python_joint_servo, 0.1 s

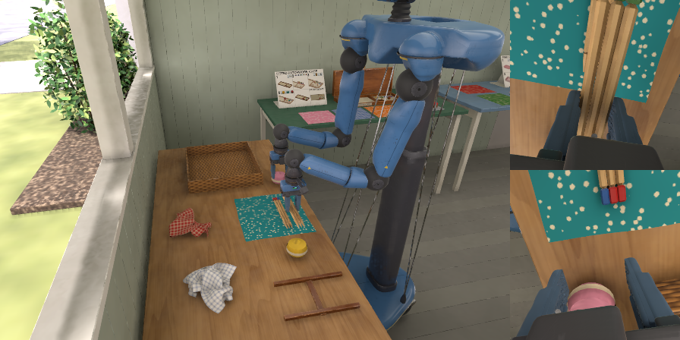R joints -4 -3 113 0 -109 -86, 410 -195 102, 0 0 -100, 100 -1 0, 60. L joints -18 6 104 0 -110 -73, 444 97 110, 0 0 -100, -100 3 0, 31. Torso joints 754. Base. Camera 843 1220 929, -19 -86 -48, -97 22 -2
right.servo_j([-0.066, -0.052, 1.965, -0.005, -1.911, -1.499])
right.gripper.move(0.060)
left.servo_j([-0.318, 0.097, 1.821, -0.003, -1.917, -1.282])
left.gripper.move(0.031)
torso.move(0.754)
base.move(0.000, 0.000, 0.000)

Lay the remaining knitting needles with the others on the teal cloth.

left.servo_j([-0.388, 0.127, 1.772, 0.002, -1.896, -1.208])
left.gripper.move(0.028)
